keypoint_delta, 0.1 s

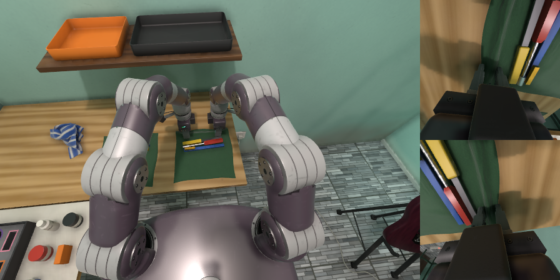R 35 688 510, 0 100 1, -10 -1 100, 26. L -109 688 500, 0 100 0, 10 0 -99, 27. Base. Head -6 56. Camera 1461, 0 83 56, 100 0 0

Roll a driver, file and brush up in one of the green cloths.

R500503496500500505501500493 L501503497498499503499500491 E501500
